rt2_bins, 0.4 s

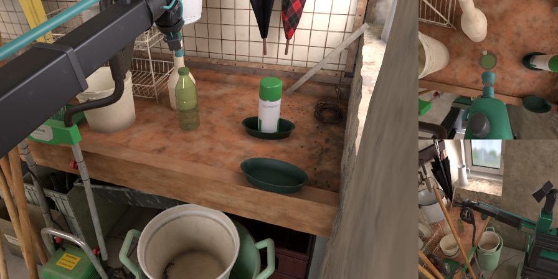R 103 956 1009, -7 40 -91, 90 41 12, 40. Camera 529 153 1364, -33 74 -59, 93 36 -6

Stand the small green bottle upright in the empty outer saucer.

0 127 133 122 108 128 128 0
